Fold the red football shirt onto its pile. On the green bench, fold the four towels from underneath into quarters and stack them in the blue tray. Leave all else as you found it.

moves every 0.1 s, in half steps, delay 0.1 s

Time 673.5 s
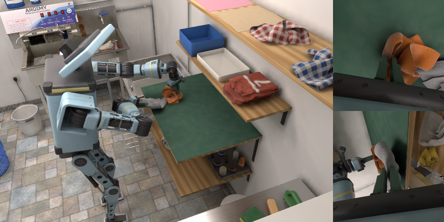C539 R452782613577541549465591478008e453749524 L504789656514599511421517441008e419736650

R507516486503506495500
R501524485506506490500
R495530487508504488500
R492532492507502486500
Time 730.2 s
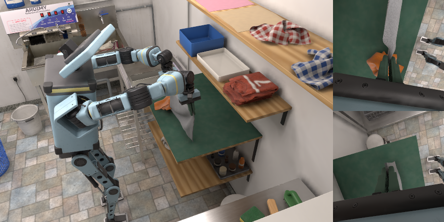C539 R522743535515596476405507470004e460679494 L495746603514599491405511470004e425709650

hold
hold
hold
hold
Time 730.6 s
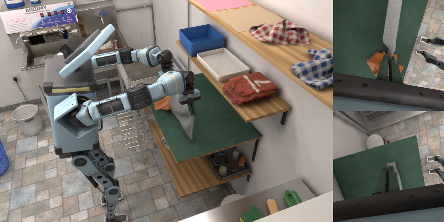C539 R522743535515596476405507470004e460679494 L495746603514599491405511470004e425709650

hold
R490500502 L490500502502500502500
R476500503502500502500 L479498507506500501500
R464498506507500503500 L467496509510500500500
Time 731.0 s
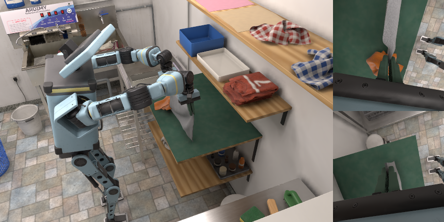C539 R520744535515596476405507470004e460678494 L494746603514599492405511470004e425709650

R454498506507500503500 L457496510515498501500
R450500505507500503500 L453498509515498503500
R452504505507500503500 L454500506513498501500
R453506502507498503500 L457504501508500500500
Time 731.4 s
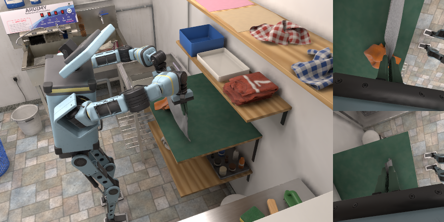C539 R511743536513597481405507470004e458676488 L485745605514599502406514470004e423708655

R452510498 L457504499505500497500
R454516494504500501500 L456506496503500495500
R456520494505500503500 L456506494501500496500
R459524491 L459508491501500496500
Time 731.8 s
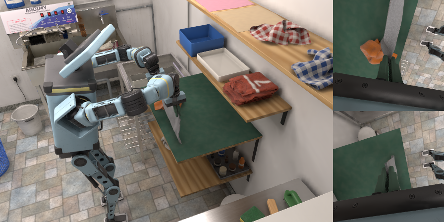C539 R501746536513598485405507470004e456675481 L475746604517598506406518471004e421709660

R461526490501500504500e494502481 L461510490501500496500
R463530490e495500487 L459514491
R463532490499500504500 L459518491e494522510
R462536488 L462524488e497570495
